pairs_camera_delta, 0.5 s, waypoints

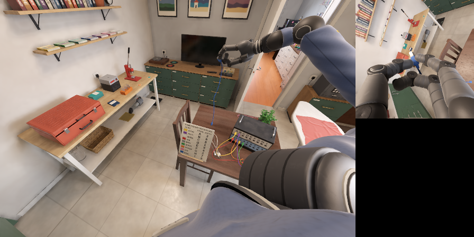R 258 -350 744, -69 -2 73, 62 51 60, 0, tips 0 -15 167, 15 9 175, -15 -25 119. Base. Camera 1735, -1 -72 -69

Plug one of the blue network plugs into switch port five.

position x=-69 y=+38 z=-54 rotation rx=+1.2 ry=-3.4 rz=-2.3 thumb thumb_x=+0 thumb_y=+8 thumb_z=-4 index index_x=+0 index_y=-11 index_z=-5 middle middle_x=+0 middle_y=+0 middle_z=+0 | base forward=+0 left=+0 turn_left=+0.0
